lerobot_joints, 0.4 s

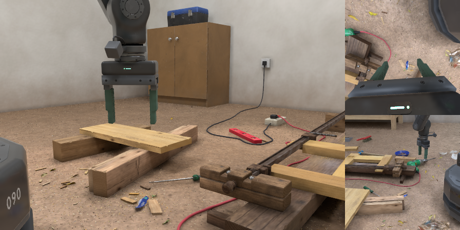R joints 69 58 94 5 27 -64, 178 -454 294, 5 0 -100, 17 99 0, 80. Torso joints 7. Camera -458 -500 405, 98 -6 -16, -7 -100 -1
{"j1.pos": 68.6, "j2.pos": 57.6, "j3.pos": 93.7, "j4.pos": 5.3, "j5.pos": 27.5, "j6.pos": -63.5, "grip.pos": 73, "t1.pos": 7.3}

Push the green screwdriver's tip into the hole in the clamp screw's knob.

{"j1.pos": 62.3, "j2.pos": 65.2, "j3.pos": 83.4, "j4.pos": 11.9, "j5.pos": 24.1, "j6.pos": -44.1, "grip.pos": 52, "t1.pos": 7.3}
